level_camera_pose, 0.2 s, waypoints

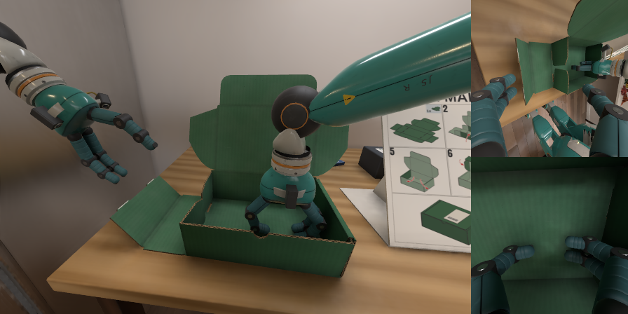R 89 269 246, 0 100 0, 99 0 -13, 42, tips 0 -30 129, 12 29 130, -12 29 130. L -198 127 289, 63 77 5, 76 -61 -22, 106, tips 0 62 146, 12 -61 147, -12 -61 146. Base. Head 8 23. Camera 271, 0 39 92, 100 0 0
R522567312500600500599500487042t500500500i500500500m500500500 L451532322563577505576439478106t500500500i500500500m500500500 B500500500 E500500

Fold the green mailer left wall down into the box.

R522571311500600500599500487050t500497502i500501503m500508505 L447535323569572503571433477106t500499500i500501500m500501500 E499500
